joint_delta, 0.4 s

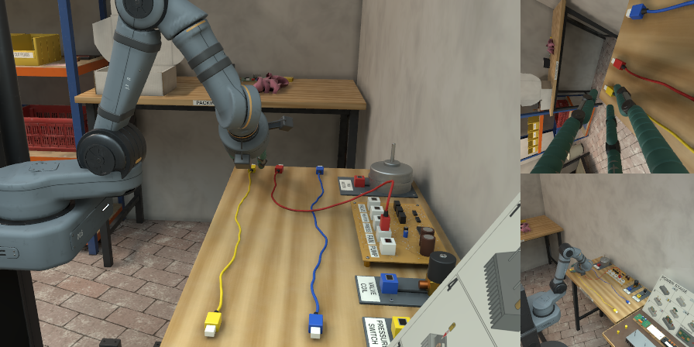R joints -18 23 12 136 45 74 47, 457 267 43, 0 81 -59, 86 -30 -40, 39. Torso joints 594. Base. Camera 567 -848 406, -7 94 -34, 100 8 1

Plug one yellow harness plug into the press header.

R457503542507563459469492 B500500500
